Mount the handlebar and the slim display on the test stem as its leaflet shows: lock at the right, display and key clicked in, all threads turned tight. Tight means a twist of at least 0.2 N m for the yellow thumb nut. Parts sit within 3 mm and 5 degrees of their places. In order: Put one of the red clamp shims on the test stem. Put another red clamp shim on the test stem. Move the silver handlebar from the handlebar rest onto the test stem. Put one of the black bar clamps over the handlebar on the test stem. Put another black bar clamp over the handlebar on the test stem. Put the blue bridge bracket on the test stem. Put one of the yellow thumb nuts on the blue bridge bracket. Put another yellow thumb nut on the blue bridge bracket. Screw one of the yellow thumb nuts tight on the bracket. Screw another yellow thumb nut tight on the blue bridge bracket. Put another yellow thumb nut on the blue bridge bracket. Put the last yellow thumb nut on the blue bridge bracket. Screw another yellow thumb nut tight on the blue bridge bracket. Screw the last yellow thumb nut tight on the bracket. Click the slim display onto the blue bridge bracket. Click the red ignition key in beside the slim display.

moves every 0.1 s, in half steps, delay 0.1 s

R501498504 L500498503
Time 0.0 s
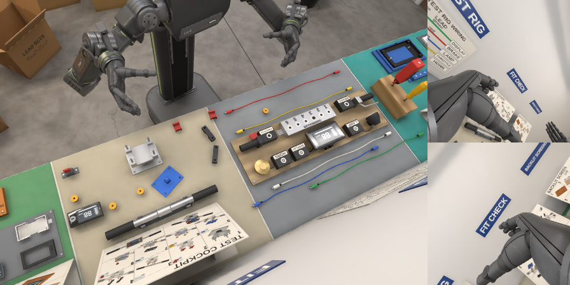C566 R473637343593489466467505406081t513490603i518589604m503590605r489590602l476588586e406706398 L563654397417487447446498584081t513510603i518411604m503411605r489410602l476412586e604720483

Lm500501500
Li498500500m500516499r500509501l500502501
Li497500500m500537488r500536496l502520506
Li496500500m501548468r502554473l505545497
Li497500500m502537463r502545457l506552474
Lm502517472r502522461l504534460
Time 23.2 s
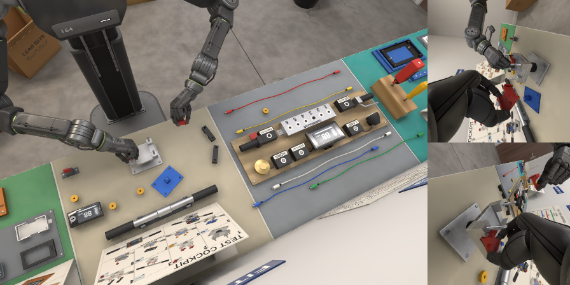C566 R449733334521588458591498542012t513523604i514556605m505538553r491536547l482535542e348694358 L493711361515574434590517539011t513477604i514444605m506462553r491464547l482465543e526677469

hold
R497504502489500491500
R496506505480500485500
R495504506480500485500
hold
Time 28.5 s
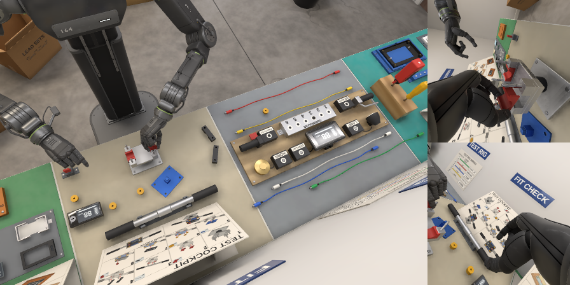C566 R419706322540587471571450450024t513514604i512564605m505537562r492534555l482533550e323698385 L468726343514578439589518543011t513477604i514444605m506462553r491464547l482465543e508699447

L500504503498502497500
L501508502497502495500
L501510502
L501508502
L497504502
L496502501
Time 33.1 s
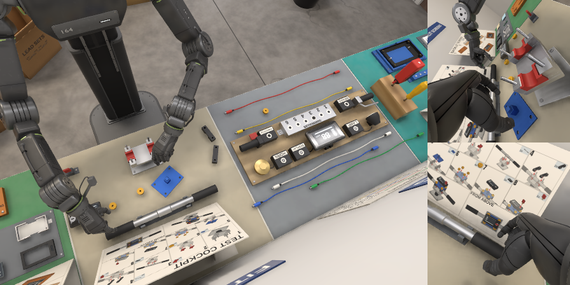C566 R440736279534593512545495411032t513509604i512569605m505537562r492534555l482533550e371695356 L480730334510595472567514572032t513491604i513430605m506463561r491466553l481466548e505699434

R506528488504504502500 L547508470509460523500l500500501
L546508468509460523500r500500502
R498502501 L546510468509460523500
L549510468509460523500l501500501
L549510468507460524500
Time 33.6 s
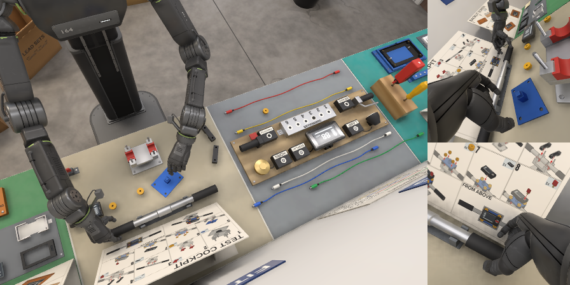C566 R442742275533593516542500409032t513509604i512569605m505537562r492534555l482533550e378690352 L490732327500598480540518590032t513491604i513430605m506464562r491466555l481466549e502699429

L549508468509458523500
L547510470509458523500l500501500
L547508470509460523500
L547510470509460523500
L549510468509460523500
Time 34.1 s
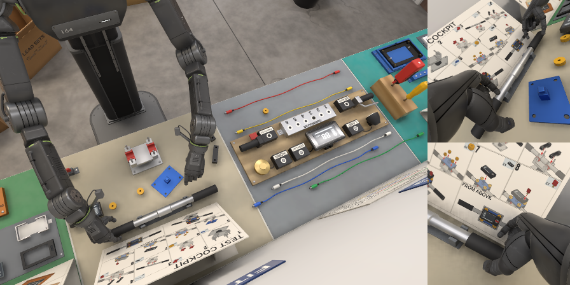C566 R442742275533593515542500409032t513509604i512569605m505537562r492534555l482533550e378690352 L500735320486598485507516598032t513491604i513430605m506464562r491466556l482467550e499698423

L549510468510460525500
L549508468509460523500
L547508470509460523500
L545510471508460521500
L537520476508466519500
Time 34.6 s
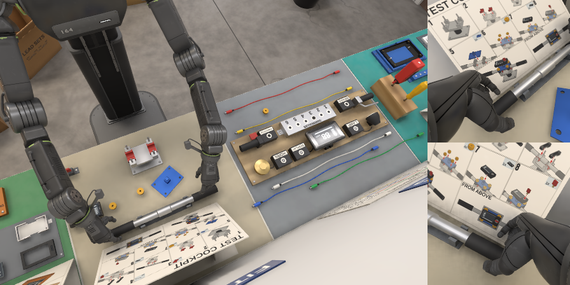C566 R442742275533593515542500409032t513509604i512569605m505537562r492534555l482533550e378690352 L511737312472595486475507597032t513491604i513430605m506464562r491466556l482467550e498693413

L526530482506476513500
L516524491505486507500
L506512498
hold
hold
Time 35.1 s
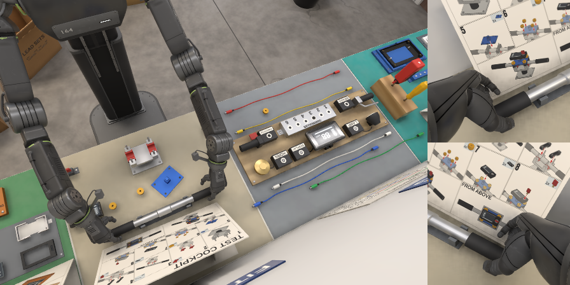C566 R442742275533593515542500409032t513509604i512569605m505537562r492534555l482533550e378690352 L516742308465592485459499591032t513491604i513430605m506464562r491466556l482467550e496687405

L498498504499500498500
hold
hold
R508508504 L492506499
R515516507 L485514493
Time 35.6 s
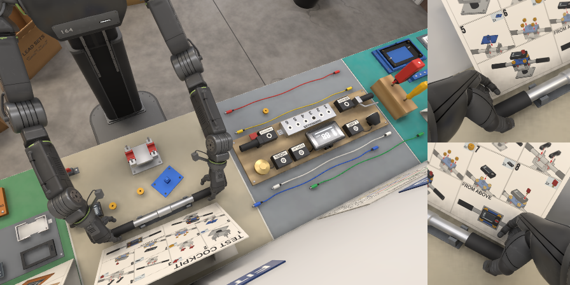C566 R442742275533593515542500409032t513509604i512569605m505537562r492534555l482533550e378690352 L516742308465592484459500591032t513491604i513430605m506464562r491466556l482467550e496687405

R520522508 L480520489
R518522509 L480520489
R518520509 L482518491
R515518507 L484516494
R510510508 L489510498
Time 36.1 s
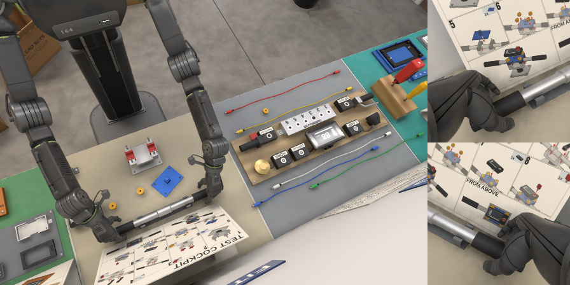C566 R446746276533593515542500409032t513509604i512569605m505537562r492534555l482533550e383689352 L513747306465592484459500591032t513491604i513430605m506464562r491466556l482467550e493685401

R503504505500502500500
L495498503
hold
hold
hold
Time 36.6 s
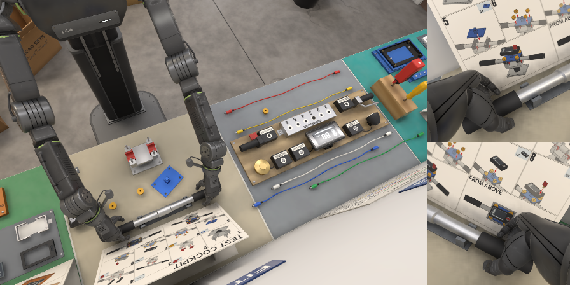C566 R447748276533593515541500409032t513509604i512569605m505537562r492534555l482533550e384688352 L512748305465592484459500591032t513491604i513430605m506464562r491466555l482467550e492683399

hold
Lr501500500
R498496504 Lm499500500
hold
hold
Lm500499501
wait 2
Rt500506500i500495500 Lt500495500i500505500r499500500
hold
Ri500495500 Lt500495500i500505500m500501500
Rt500504500i500495500 Lt500496500i500505500
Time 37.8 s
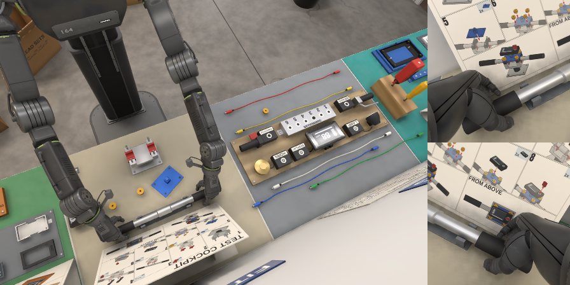C566 R447748276533593515541500409026t513512604i512566605m505537562r492534555l482533550e384688352 L512748305465593484459500591027t513488604i513434605m505463563r492466555l482467550e492683399

Rt500504500i500495500 Lt500496500i500505500
Ri500495500 Lt500496500i500505500
Rt500503500i500495500 Lt500496500i500505500
Rt500503500i500495500 Lt500501500i500505500
R498498504t499503500i500494500 Li499505500
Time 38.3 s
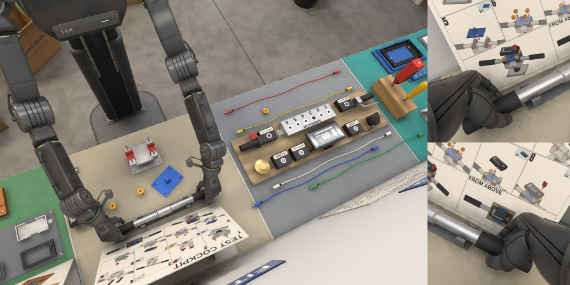C566 R447748276533593515541500409018t513517604i512560605m505537562r492534555l482533550e384688352 L512748305465593484459500591019t513484605i513440606m505464562r491466555l482467550e492683399

Rt499503501i500499500 Li500505500
Rt499500500i501497499 Li500506500
Rt501513497i502484495m500500499r500500499l500500499 Li500506500
Rt503526490i505471488m500500497r500500497l500500498 Lt501492499i501508498
Rt504534485i506465482 Lt502477494i504520491m500500498r500500498l500499499
